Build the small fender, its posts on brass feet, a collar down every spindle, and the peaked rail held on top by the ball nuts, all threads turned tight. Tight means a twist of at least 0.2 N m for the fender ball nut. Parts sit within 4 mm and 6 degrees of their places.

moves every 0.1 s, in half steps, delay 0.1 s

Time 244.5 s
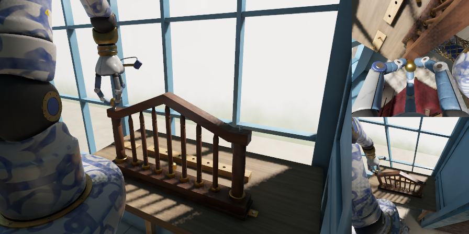C520 R445556441499600499459498409019t500483646i516509645m485509645e442450373

R500510500
R500508500
R500498500
hold
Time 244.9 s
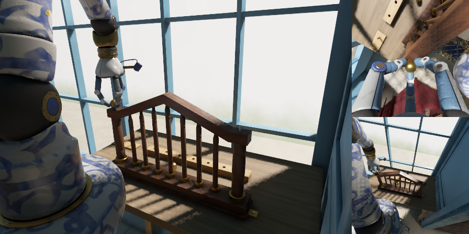C520 R445557441499600499459499409019t500483645i516509645m485509645e442450373

Ri482491490m517492491
hold
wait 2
R500500500500522500500
R500500500500546500500
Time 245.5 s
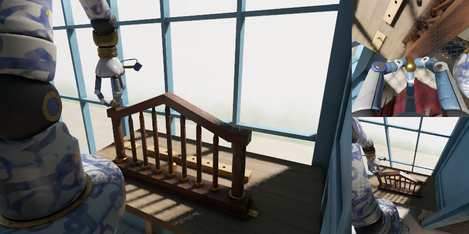C520 R445557441499600499457498410019t500483645i516509645m485509645e442450373

R500500500500568500500
R500500500500586500500
R500500500499602498500
R500500500499610498500
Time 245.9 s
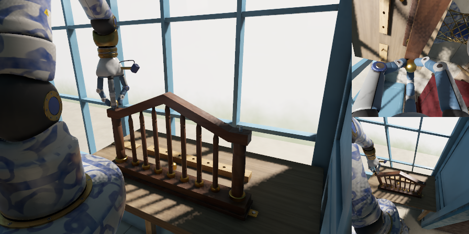C520 R445557441499600499416498446019t500483645i516509645m485509645e440450373

R500500500500612500500
R500500500500614500500
R500500500500614500500
R500500500500614500500e481502503
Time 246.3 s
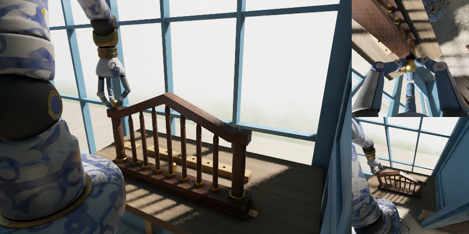C520 R445557441499600499404499528019t500483645i516509645m485509645e438450373

R500498500500614500500
R498498501499614498500
R498500501499614498500
R498500501500614500500i481492490
